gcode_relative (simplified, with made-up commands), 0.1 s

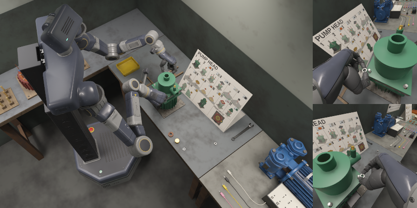R 440 -130 206, 39 35 -85, 67 -74 0, 2, tips 16 34 124, 16 58 126, 6 45 63, -10 43 56, -22 42 51. L 524 17 189, -21 -39 -90, -88 47 0, 3, tips 18 -34 106, 19 -58 108, 6 -45 64, -10 -43 56, -22 -42 51. Base. Camera 186 -902 1466, 14 50 -86, 95 -31 -3

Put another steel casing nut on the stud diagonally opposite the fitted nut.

T1 G91 G1 X0.6 Y0.5 Z0.1 A0.0 B0.0 C0.0 S0.0
T2 G91 G1 X0.0 Y-0.8 Z0.2 A0.0 B0.0 C0.1 S0.1
